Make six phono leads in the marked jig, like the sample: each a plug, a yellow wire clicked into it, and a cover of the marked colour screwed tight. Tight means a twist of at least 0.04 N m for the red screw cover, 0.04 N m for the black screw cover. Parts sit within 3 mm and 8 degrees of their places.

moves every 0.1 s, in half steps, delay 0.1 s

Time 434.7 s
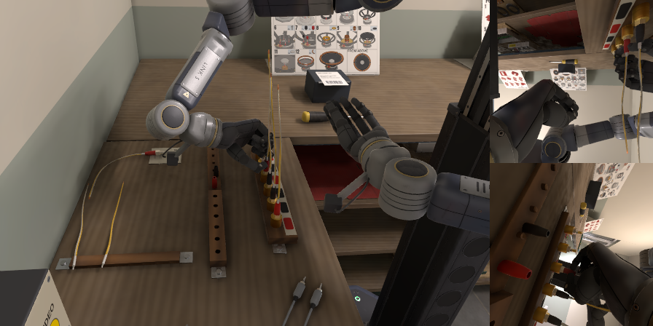C534 R519609408579550465541500591000t518535606i519556608m507543570r490540561l479540555e496540458 L545575407454454576461434436000t515459623i522449626m504450625r488449622l473447609e628578315

R502504504500578500500e535508615
R502504504500582500500t503519488m500500497r500501498l500501498
R502502502500584500500
R502502500500584500500m500500497r500501498
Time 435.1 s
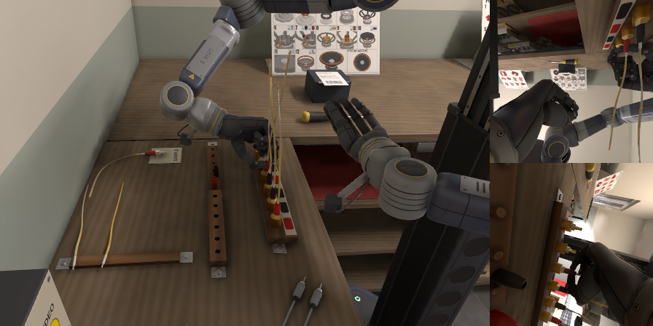C534 R519609407551550430580500559000t516536606i519555607m507543567r490540558l479540553e503542481 L545575407454454576461434436000t515459623i522449626m504450625r488449622l473447609e628578315

R502502500500584500500
R500502498500584500500t505520486i503483489m500501498r499501499l500501499
R498500500500560500500
R498500500498528502500i504482489m500502499r499502499l500501499
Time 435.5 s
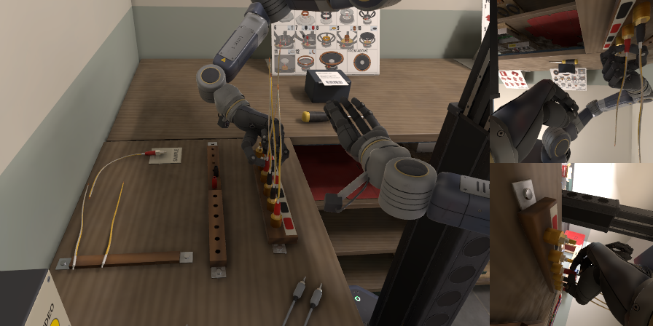C534 R517609406502550414600500502000t515535607i519555607m507544564r490541557l479541552e523544505 L545575407454454576461434436000t515459623i522449626m504450625r488449622l473447609e628578315

hold
hold
hold
Rt504519487 L502500502
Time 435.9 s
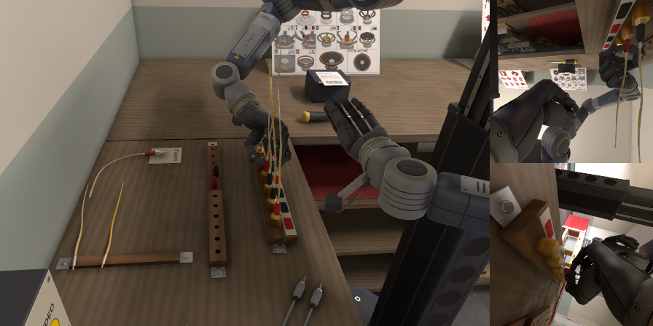C534 R517609406491550414599500490000t516536606i519555607m507545562r490543556l478542551e528545508 L545575407454454576461434436000t515459623i522449626m504450625r488449622l473447609e628578315

Rt504514491i503487492m500499503r500499502l500499501
Rt503503499i501499498m500499506r500499504l501499503 L500500504
R499498504t502496500i499507500m500498508r501497507l501498507 L500500504
R502494516502500502500t502494501i499508501r500498508l500499504 L500498504
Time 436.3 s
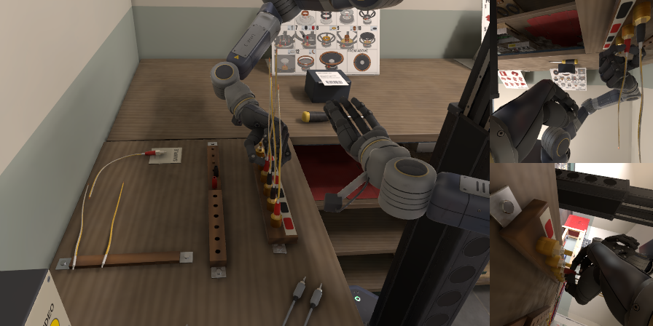C534 R517609406491550414599500490000t516535607i519556607m507544566r490542558l478541552e528545508 L545575407454454576461434436000t515459623i522449626m504450625r488449622l473447609e627579315

R505486528506502503500t501494501i498508501m499500506r500499505 L503498506
R504476536508510503500t500497500i499503501r500500502l500500502 L503500506
R499468536510518501500t500500499r500500501 L503500506
R486460534512532497500i500499500m500500501 L503500506
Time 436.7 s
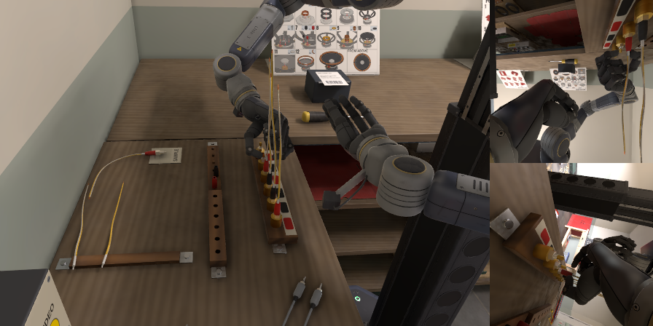C534 R517606412487553416599502486010t518530607i517565608m506544574r490540565l478540557e532539512 L545575408454454576461434436000t515459623i522449626m504450625r488449622l473447609e627579315

R471454530511546493500l501500501 L501500506
R459452523507556489500 L501500506
R449452514502560486500 L501498506
R436460502496562482500l500499501 L501498506
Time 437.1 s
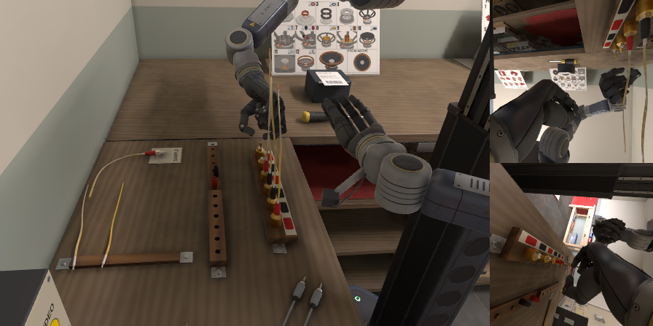C534 R509597419465561429589499455009t518530606i517564608m506543574r490540566l479540559e543529519 L545575410454454576461434436000t515459623i522449626m504450625r488449622l473447609e626580315

R426470489489564479500 L501500506
R420482476482564472500 L501500506
R419494464478562467500 L501500506
R420506454475558461500 L501500506
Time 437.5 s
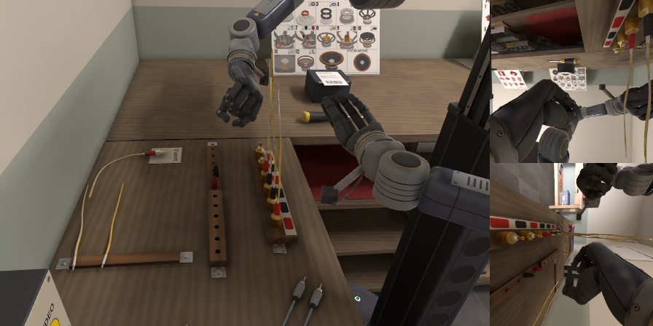C534 R493591418446565447557482420008t518530606i517564608m506543574r490540566l479539560e546529520 L544575412454454576461434436000t515459623i522449626m504450625r488449622l473447609e625581316

R423514445472556455500 L501500506
R426520439472554451500 L501500506
R431524436472552451500 L501500506
R437528433473552449500 L503500506
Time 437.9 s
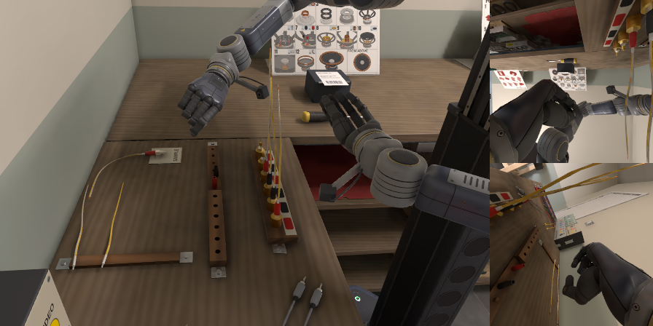C534 R475594407449574456508453412008t518530606i517564608m506543574r490540566l479539560e536540514 L544575413454454576461434436000t515459623i522449626m504450625r488449622l473447609e624582316

R441532431475550447500 L503500508
R445534428477548446500 L503498508
R449534428479546446500 L503498506
R455534429481544448500 L501498506
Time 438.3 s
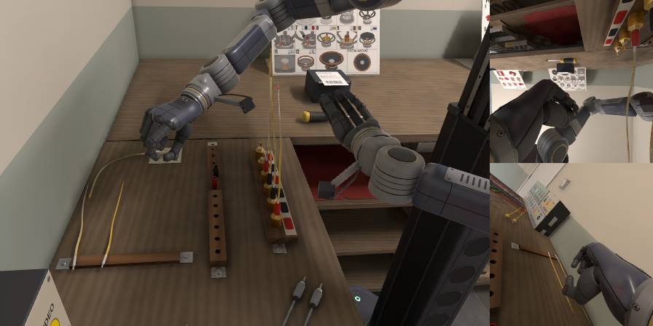C534 R462601393465584458455446429008t518530606i517564608m506543574r490540566l479539560e523552501 L544575415454454576461434436000t515459623i522449626m504450625r488449622l473447609e622583316

R461534430484542450500 L501500506
R465534432488542451500 L503500506
R469532433492540453500 L503500506
R474530437495538456500 L503500506
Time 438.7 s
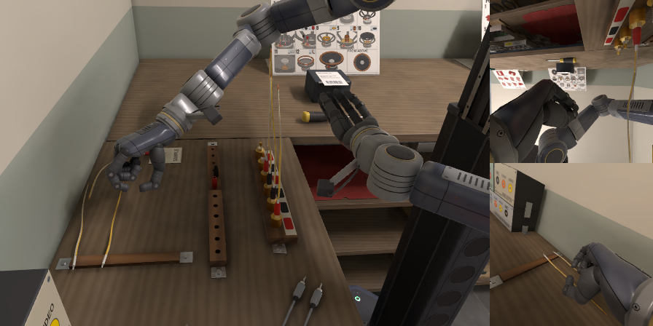C534 R453608378486589456417465456008t518530606i517564608m506543574r490540566l479539560e511558484 L544575416454454576461434436000t515459623i522449626m504450625r488449622l473447609e622584317

R477526442497536460500 L503500506
R479524448500534466500e469494415
R482520454503528473500 L500498504
R485516460504518485500 L500498504
